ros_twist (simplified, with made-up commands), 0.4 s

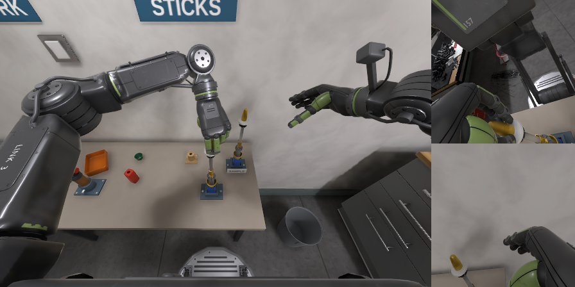R 461 -223 403, 23 63 -74, 94 -34 0, 96, tips 15 -12 123, 21 106 124, 4 106 125, -13 107 122, -28 104 102. L 399 16 321, 3 -2 -100, 95 31 2, 12, tips 15 -33 124, 24 -59 125, 6 -61 126, -10 -42 58, -21 -41 53. Base. Head 0 49. Camera 102 -2 674, 66 0 -75, 0 -100 0

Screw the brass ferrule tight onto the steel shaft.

right_twist: {linear: {x: 0.000, y: -0.001, z: 0.000}, angular: {x: 0.00, y: 0.00, z: 0.00}}
right_gripper: {position: 0.096}
right_thumb: {thumb_x: 0.000, thumb_y: 0.000, thumb_z: 0.000}
right_index: {index_x: 0.000, index_y: 0.000, index_z: 0.000}
right_middle: {middle_x: 0.000, middle_y: 0.000, middle_z: 0.000}
right_ring: {ring_x: 0.000, ring_y: 0.000, ring_z: 0.000}
right_little: {little_x: 0.000, little_y: 0.000, little_z: 0.000}
left_twist: {linear: {x: 0.000, y: -0.001, z: -0.001}, angular: {x: 0.00, y: -0.02, z: -0.11}}
left_gripper: {position: 0.021}
left_thumb: {thumb_x: 0.000, thumb_y: 0.035, thumb_z: 0.006}
left_index: {index_x: 0.001, index_y: -0.020, index_z: 0.002}
left_middle: {middle_x: 0.000, middle_y: -0.023, middle_z: 0.004}
left_ring: {ring_x: 0.000, ring_y: 0.000, ring_z: 0.004}
left_little: {little_x: 0.000, little_y: 0.000, little_z: 0.000}
cmd_vel: {linear: {x: 0.000, y: 0.000}, angular: {z: 0.000}}
head: {pan: 0.00, tilt: 0.00}
